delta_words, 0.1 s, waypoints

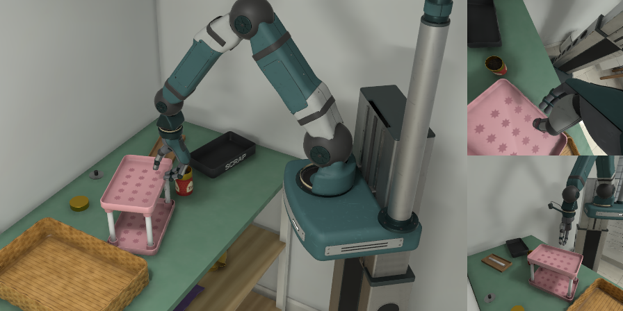R -196 1068 1490, -60 80 8, 79 60 -10, 22, tips 15 28 124, 21 65 125, 4 65 126. Base. Camera 1289, 0 56 83, 100 0 0

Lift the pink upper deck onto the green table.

R down 35 tipaway 0 open 1t500500500i500500501m500500500 B500500500
